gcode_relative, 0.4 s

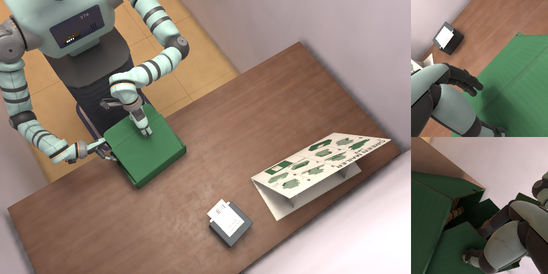R 527 -137 906, 80 42 -43, -46 89 0, 0, tips 13 21 104, 17 33 102, 4 32 101. L 509 -19 978, -22 -1 -97, -97 -6 22, 60, tips 13 -3 105, 18 -75 105, 3 -76 105. Base. Camera 1007 -138 2051, -28 25 -93, 60 80 3

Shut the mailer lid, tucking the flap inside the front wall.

T1 M100 (thumb) -7.0 -25.4 8.2
T1 M100 (index) 4.0 22.4 16.5
T1 M100 (middle) 0.0 3.7 1.9
T2 G91 G1 X-0.3 Y0.4 Z-11.1
